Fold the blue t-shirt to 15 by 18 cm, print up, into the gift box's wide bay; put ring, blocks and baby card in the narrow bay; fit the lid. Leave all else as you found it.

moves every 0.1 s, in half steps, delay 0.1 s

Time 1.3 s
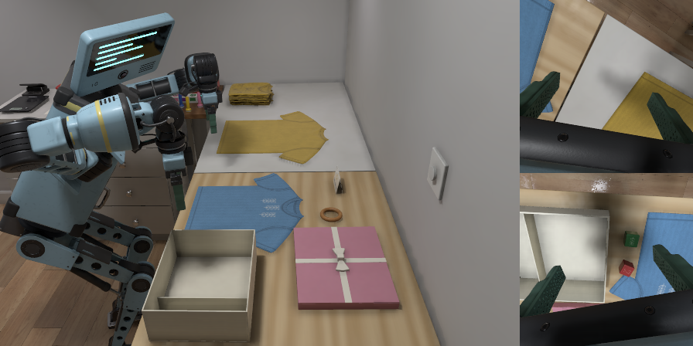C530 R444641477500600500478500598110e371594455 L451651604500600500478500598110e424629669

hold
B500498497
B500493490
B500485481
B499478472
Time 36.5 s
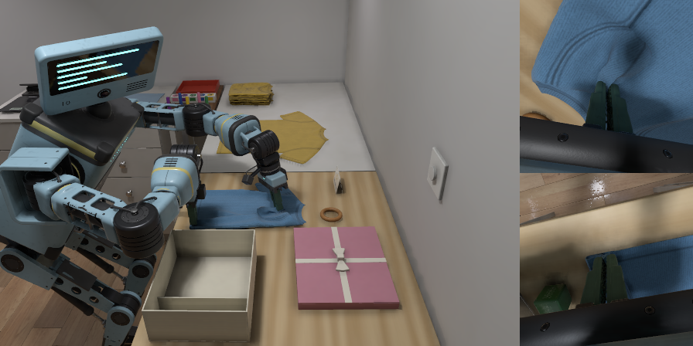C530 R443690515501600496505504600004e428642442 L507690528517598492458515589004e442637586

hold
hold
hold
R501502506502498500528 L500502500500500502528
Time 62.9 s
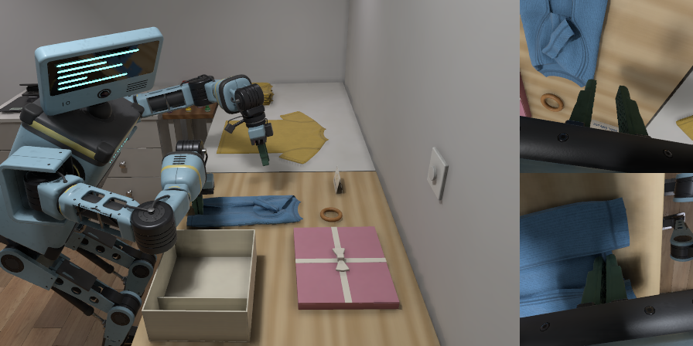C530 R445692528500600501400500499003e433647453 L499664556520597485504515599026e445626627

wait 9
R500506498500502500504
hold
hold
hold
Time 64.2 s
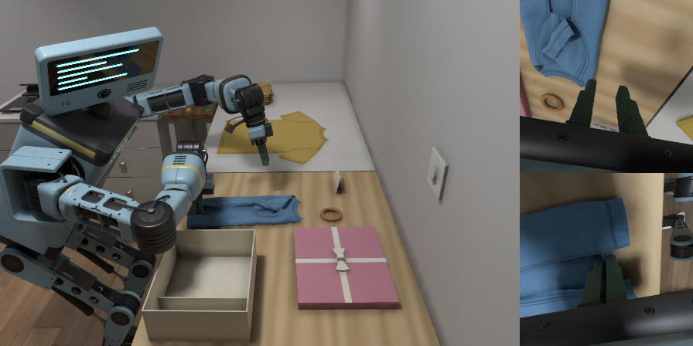C530 R445692528500600501400500500003e433647452 L499664556520597485504515599026e445626627

hold
R502492498
R506482499498500500500
R510468500
R513458498
R514456499
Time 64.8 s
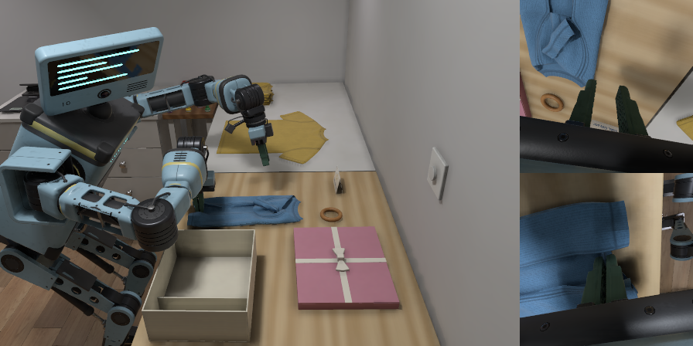C530 R447687528500600500400500500003e434644453 L499664556520597485504515599026e445626627

R516458499e503462505
R520458500e502450502
R524458500e501454506
R528462501
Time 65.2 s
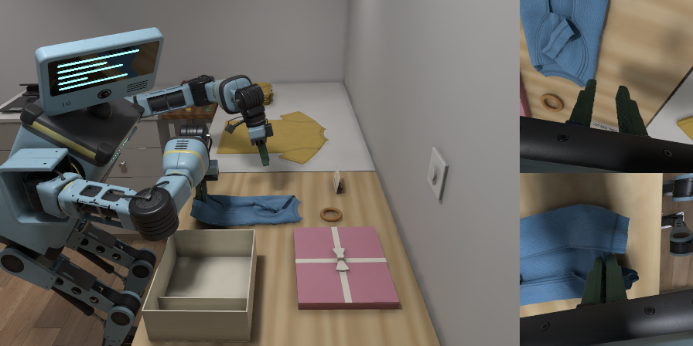C530 R451677528500600500400500500003e434635454 L499664556520597485504515599026e445626627

R531464499
R533466500e502470511
R535468500498500500500e501458514
R535472500e501466514
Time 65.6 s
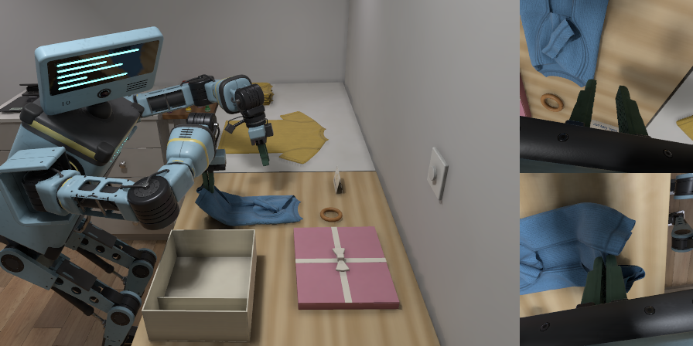C530 R458669528500600500400500500003e435628457 L499664556520597485504515599026e445626627

R536474500e502480513
R539478499e505488517
R543478499e505490517
R544482502e505490519
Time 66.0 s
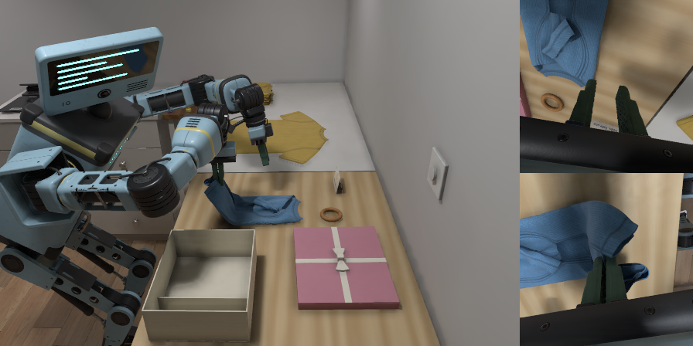C530 R466664528500600499400500500003e436625460 L499664556520597485504515599026e445626627

R545484500
R535490500
R524494500
R512496500
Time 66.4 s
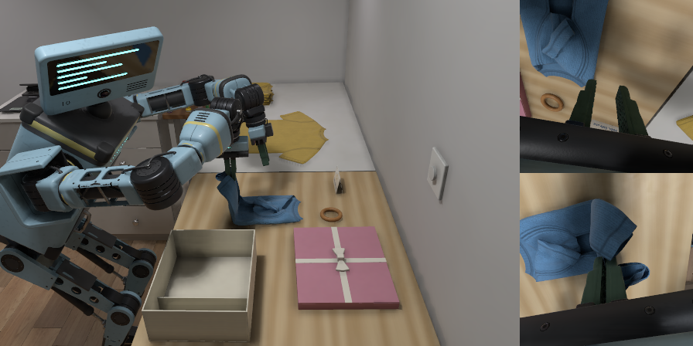C530 R474661528500600499400500500003e437623464 L499664556520597485504515599026e445626627

hold
hold
hold
hold
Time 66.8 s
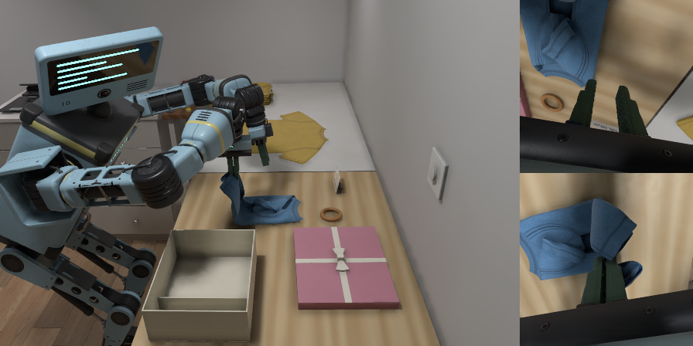C530 R475661528500600499400500500003e437623464 L499664556520597485504515599026e445626627

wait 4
R502500500
hold
R500500500
hold
hold
R510500500 L496498513
R520502500 L493496527500500502500
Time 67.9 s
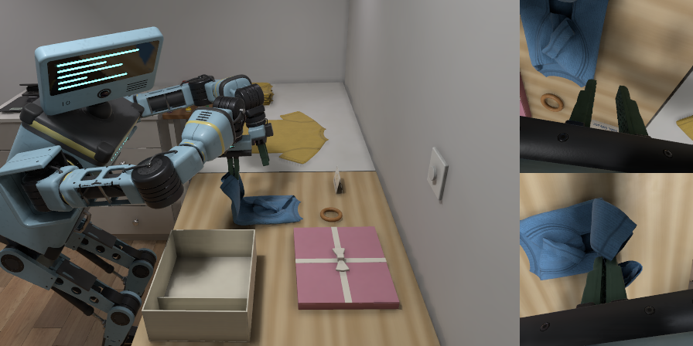C530 R475661528500600499400500500003e437623465 L499664556520597485504515599026e445626628

R530504501500500498500 L490494543499500504500
R538504501 L487494550
R541506499500500498500 L487494552501500504500
R541508499501500496500 L487494550501502506500
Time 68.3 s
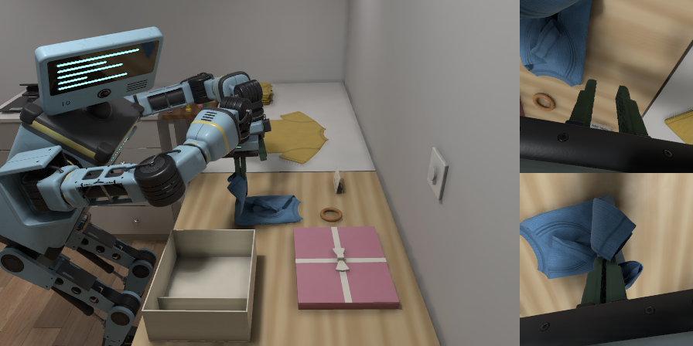C530 R483661528501600500400501500003e438624468 L496662565518597485504515599026e443626637

R541512499 L487494549501502506500
R541512499501500496500 L488496547503500507500
R542516501 L488494547503500507500
R542522501501500496500 L488494547503500509500
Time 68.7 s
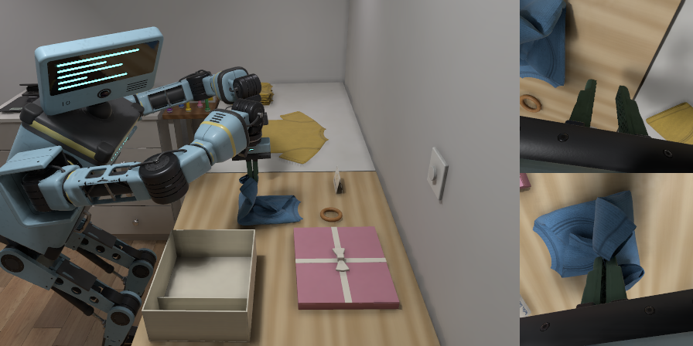C530 R491664528503600500400503500003e439626473 L493661576514598486504514599026e440626644

R543530499499500494500 L488494545505502509500
R543536499e504510523 L489496541506502509500
R538540501 L490496533
R536540502500500498500 L493498529502500502500
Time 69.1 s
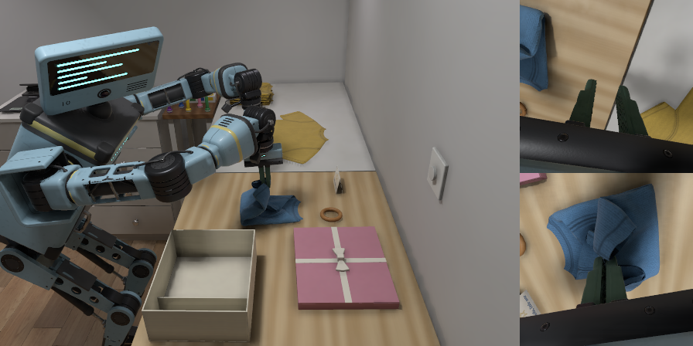C530 R501671528506600500400506500003e440628479 L491660585507599489504511599026e438626649

R532542502 L492500523502500502500
R529542499 L493500517
R520534500 L494500509
R512524500 L497500504
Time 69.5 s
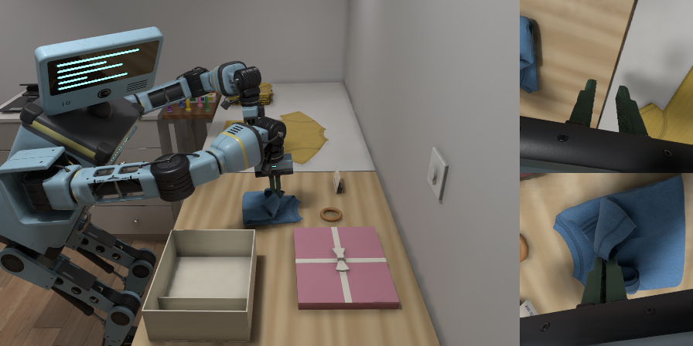C530 R507680528506600500400506500003e441633484 L489660590506599489504510599026e437626652

R506512501
hold
hold
hold
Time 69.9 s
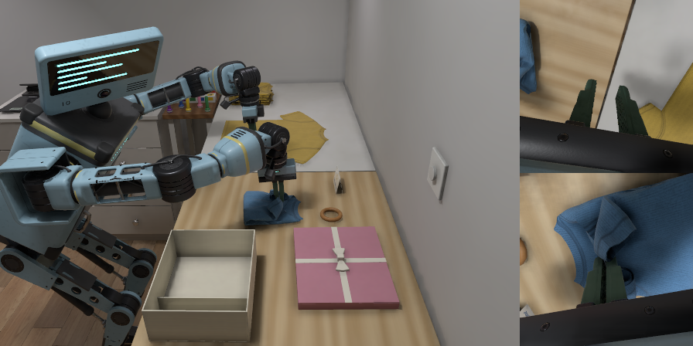C530 R508682528506600500400506500003e441634485 L489660590506599489504510599026e437626652

R500500498
hold
R496500499 B502500500
R492500501 B504500500
R490502500 B505500500
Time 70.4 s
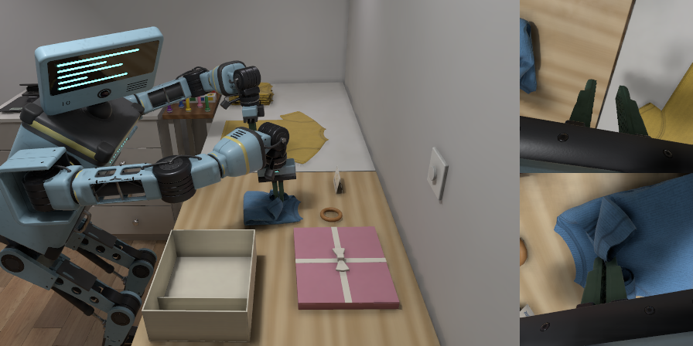C530 R508682528507600500400507500003e442634484 L490660590506599489504510599026e437626652

R487502502 B507500500
R481498503 B509500500
R480500500 B510500500
R478502500 B511500500
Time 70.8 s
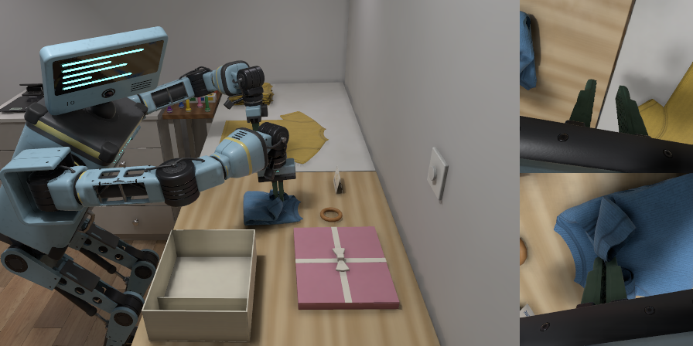C530 R508682528507600500400507500003e445634480 L493660590506599489504510599026e441626652

R475500502 B513500500
R473498503e494494475 B514500500
R471500501 B515500500
R469500501 B515500500
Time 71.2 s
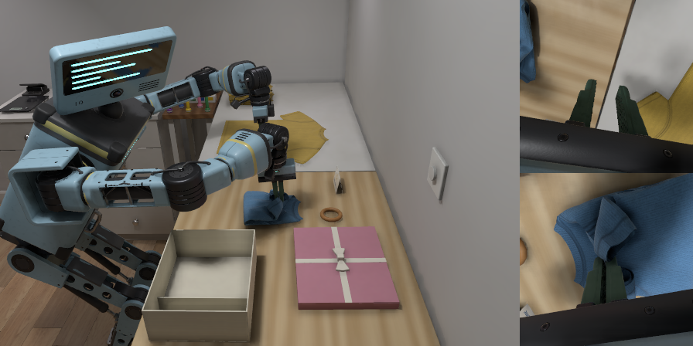C530 R508682528507600500400507500003e451634474 L499660589506599489504510599026e447626652

R467500502 B516500500
R467500502 B516500500
R469502501 B516500500
R467502502 B516500500
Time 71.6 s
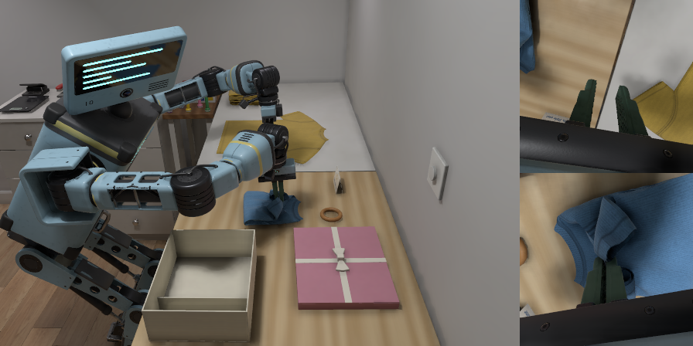C530 R508682528507600500400507500003e457634469 L506660589506599489504510599026e454626651

R467500502 B516500500
R469500501 B515500500
R471500501 B515500500
R473498501e495492485 B514500500
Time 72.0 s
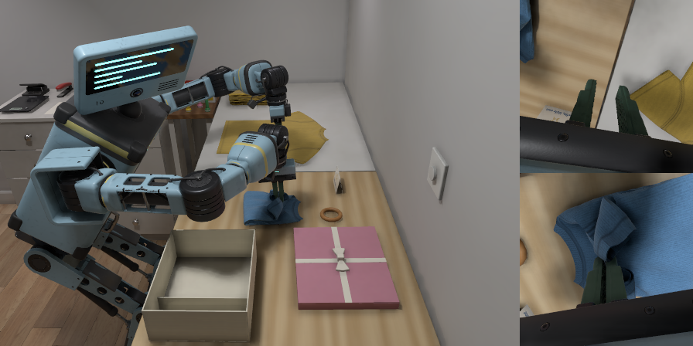C530 R508682528507600500400507500003e462635464 L513660589506599489504510599026e461626651

R475498502 B512500501
R480500500 B511500501
R480500500 B510500500
R484500501 B508500499
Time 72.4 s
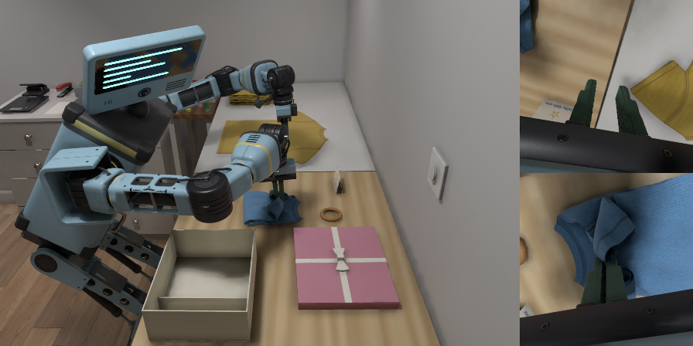C530 R508682528507600500400507500003e467634462 L518660589506599489504510599026e465626651

R487500502 B506500500
R490500500 B505500500
R494500501
hold
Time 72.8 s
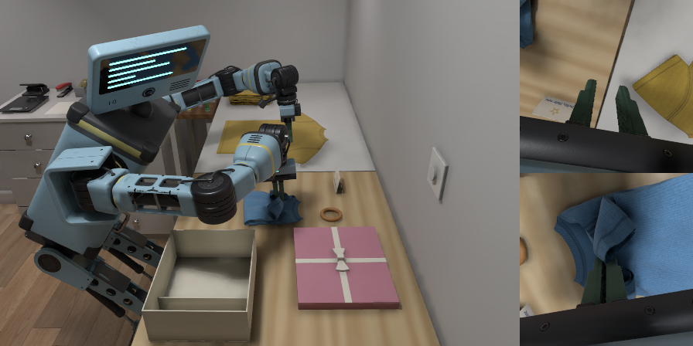C530 R509682528506600500400506500003e469634461 L520660589506599489504510599026e468626651

hold
hold
hold
hold
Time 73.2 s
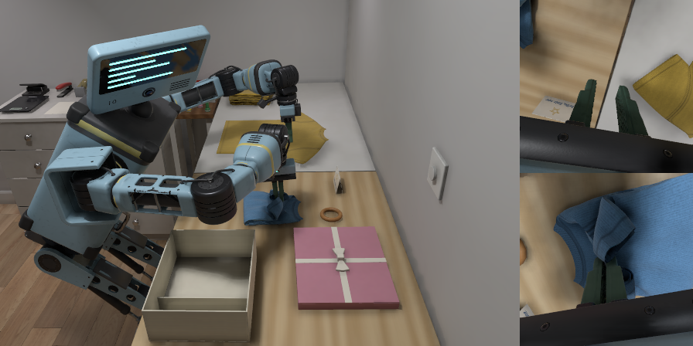C530 R508682528506600500400506500003e468634461 L520660588506599489504510599026e468626651

R500500500501500508500
R500500500501500516500
R502502500502500523500
R502502498501500527500
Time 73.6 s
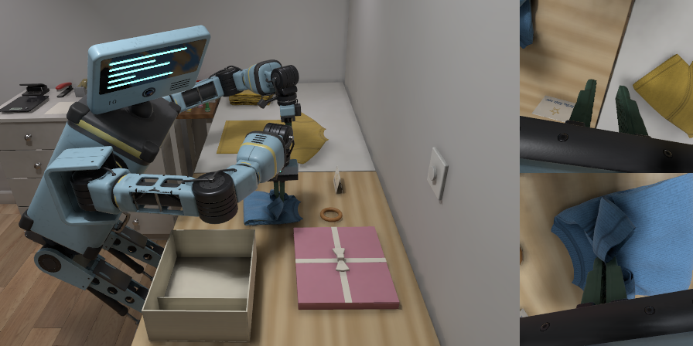C530 R508682528496600501400496499003e469635464 L520660588506599489504510599026e468626651

R502502498501500531500
R502502500500500533500
R502504500501500531500
R500504498501500531500
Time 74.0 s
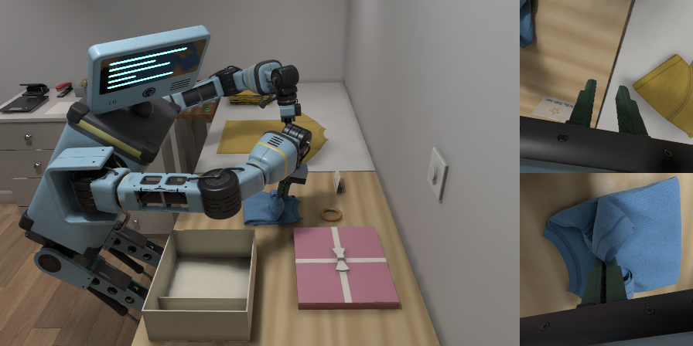C530 R509683528473596501404473499003e471637472 L520660589506599489504510599026e468626651

R500504498501500531500e508500548
R502504500501500531500e505492554
R502506500501500531500e505496564
R498508500501500531500e504500570
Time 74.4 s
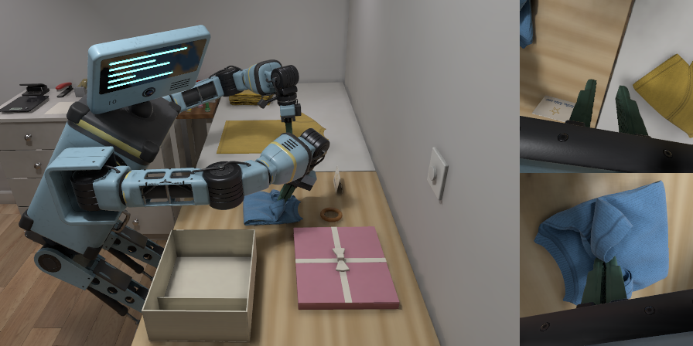C530 R509684528451587502413451499003e473637484 L520660589506599490504510599026e468626651

R494510499499500526500e502494569
R500506500501500518500e494486566
R504500499501500508500e497486550
R504498499499500504500e494492533
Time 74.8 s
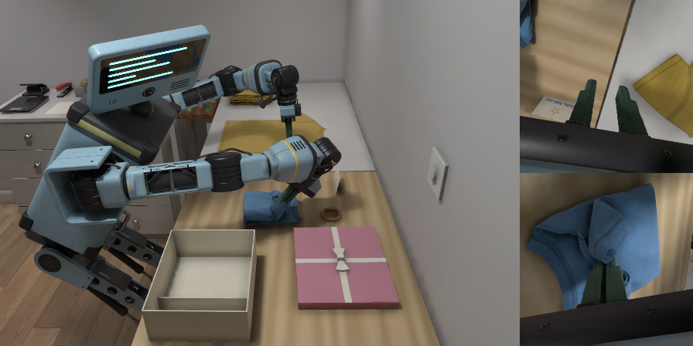C530 R509685528439579502421439498003e472635497 L520660589506599490504510599026e468626651

R500500498499500504500e493496525
Re498496524
R500498500
R500500500
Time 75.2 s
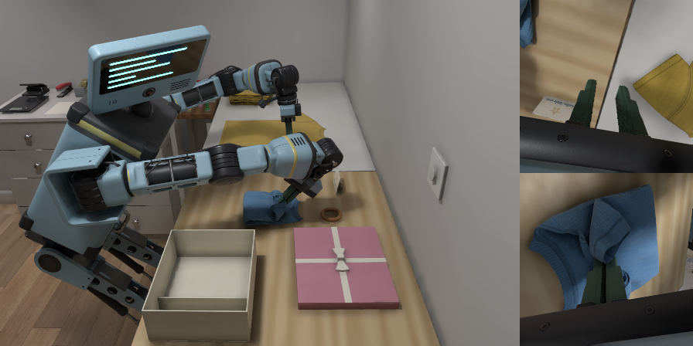C530 R509685528438578502422438499003e471634502 L520660589506599489504510599026e468626651

hold
hold
hold
R502496500501502496520e501478494
R504492501501502492500e499462482
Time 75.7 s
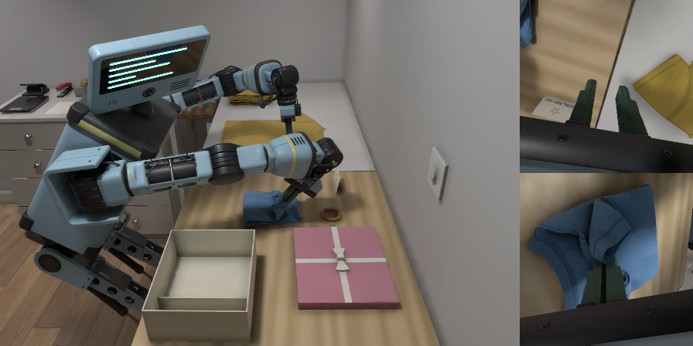C530 R509685528438579503421438499008e471632501 L520660589506599489504510599026e468626651

R504492499
R500498500500500498500
R500500500
hold
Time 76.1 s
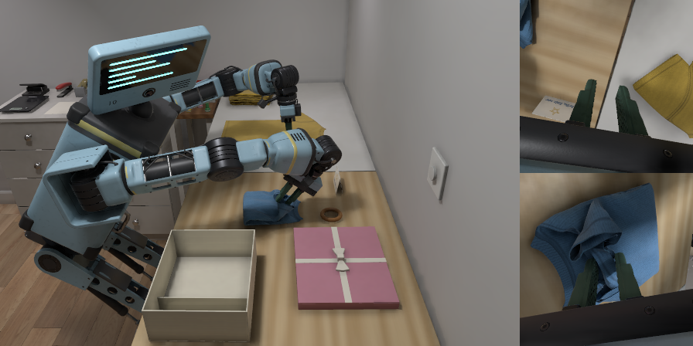C530 R510684528440580503420440499023e471629499 L520660589506599489504510599026e468626651

hold
hold
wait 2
R502500500500500498500
R506500501499500494500
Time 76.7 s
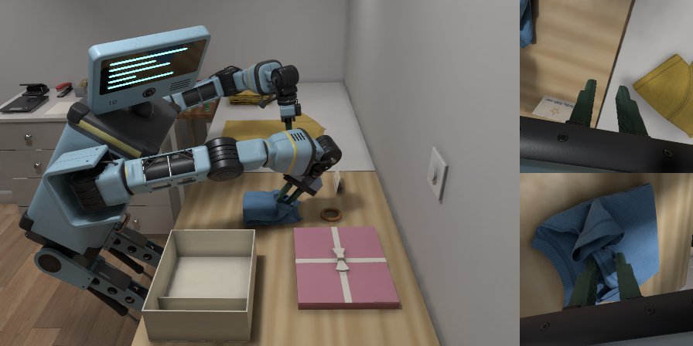C530 R510684528441581503419441499023e471629499 L520660589506599489504510599026e468626651

R512500500498500489500
R518498499499498484500e499482486
R522496500500498478500e501474474
R522492500500500476500e498466467
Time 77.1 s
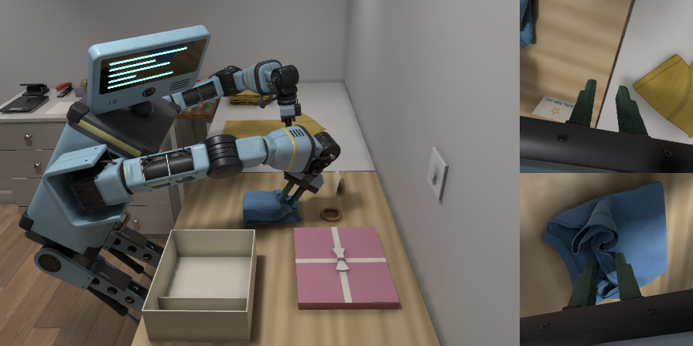C530 R513683528451587502413451499023e471625496 L520660588506599489504510599026e468626651

R518488499498500477500e496464465
R515478497498500475500e493458460 Le500498500
R513470498499500473500e489454457
R509466497498500477500e487464459
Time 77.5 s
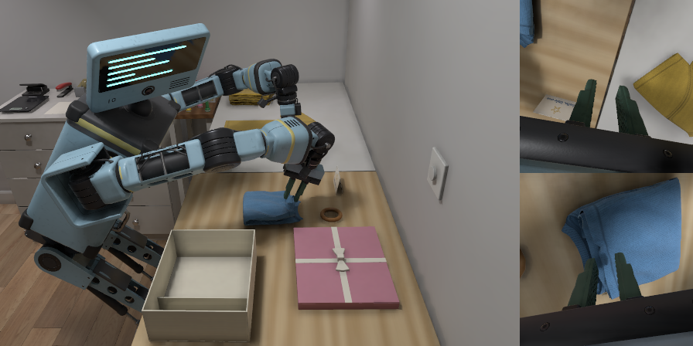C530 R516680528467594501406467499023e469617488 L520661589506599490504510599026e468626651

R511454498500500478500e486460463
R505466497502500480500e488470463
R503472496503500484500e490476468
R497478495502500486500e490480466
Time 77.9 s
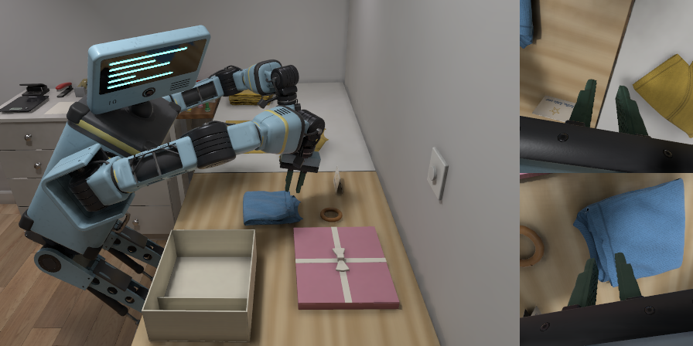C530 R518671527482598502402482499023e467609480 L520660588506599489504510599026e468626651

R491478494504500487500e487478459
R481480493504500487500e486484451
R475480491504500489500
R469482490506500489500
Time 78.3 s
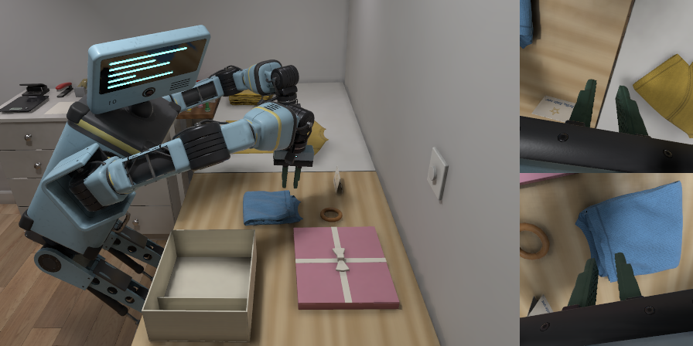C530 R514667526492600505400492499023e464605470 L520660588506599489504510599026e468626651

R465482490508500491500e477486445
R457484488507500493500e478496441
R453486488507502493500e476498441
R448488487509502494500e477506437
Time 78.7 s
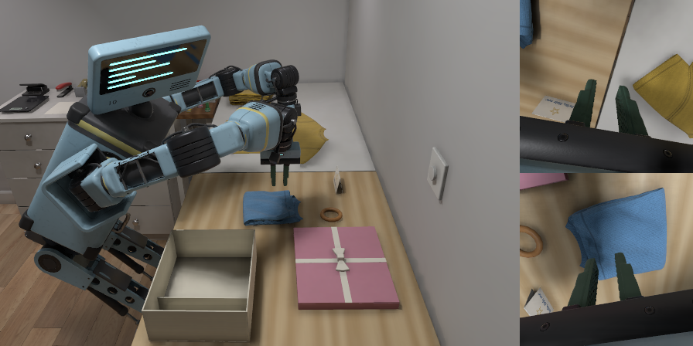C530 R506663523499599510400499499023e459603458 L520660588506599489504510599026e468626651

R444490486509500495500e475514435
R438492485511500498500e475524435
R436494484510500500500e472522438
R448496487510500500500e474512453
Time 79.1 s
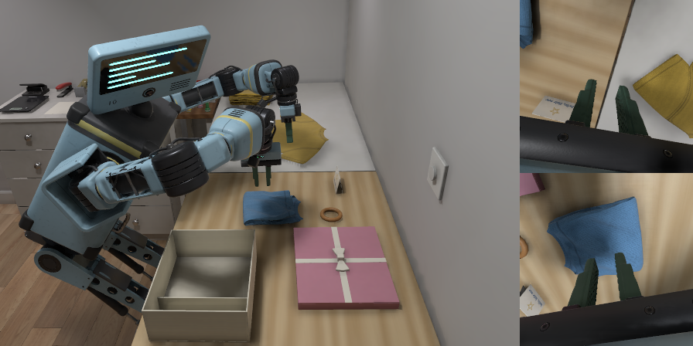C530 R492661520502598517400502500023e453607444 L520660588506599489504510599026e468626651

R461498491508500501500e481508468
R478500496
hold
hold
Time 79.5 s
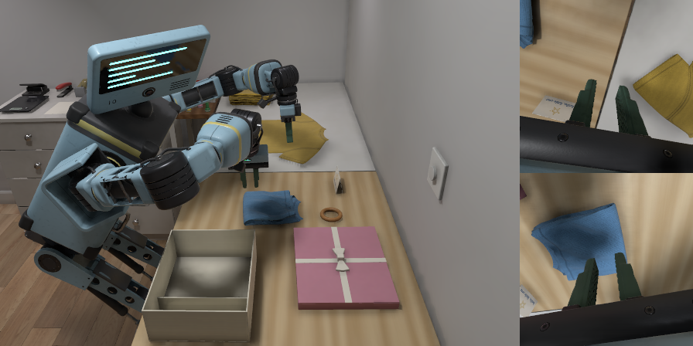C530 R487661519501598521400502500023e451608439 L520660588506599489504510599026e468626651

hold
R494510509496500501515
R489522518490500500500
R485534526486498500500
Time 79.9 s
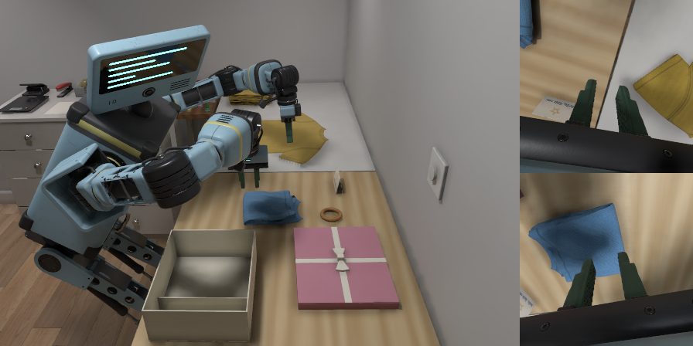C530 R486664520501598517400501500038e452607442 L520660588506599490504510599026e468626651

R483542529486498501500
R483548527486500501500
R486550522486500501500e523498543
R491552519488500500500
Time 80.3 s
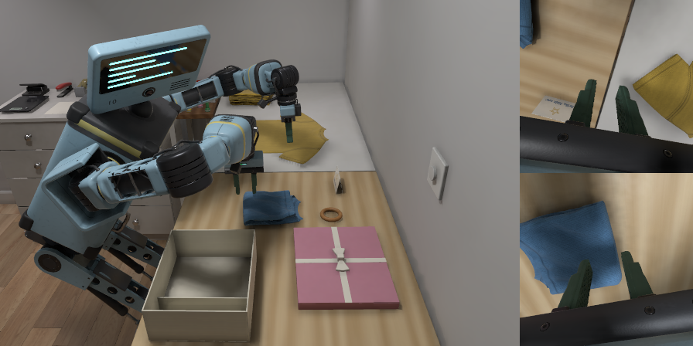C530 R482674526500600506400500499038e458607451 L520660588506599490504510599026e468626651

R493552515490500500500
R494544509492500501500
R497530504
R500516502498500500500
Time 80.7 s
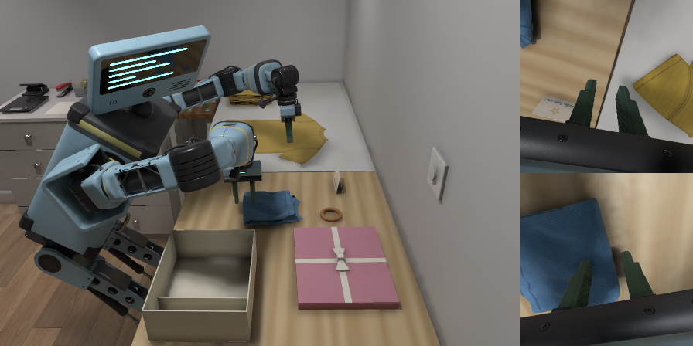C530 R481683528500600500400500499038e461610456 L520660589506599489504510599026e468626651

hold
hold
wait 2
R500502500
R500506500
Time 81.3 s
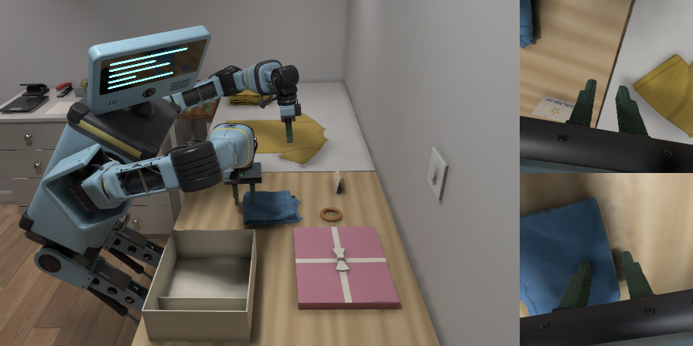C530 R482684528500600500400500499038e462610457 L520660588506599489504510599026e468626651

R500510500
R500510500
R500510500
R500510500
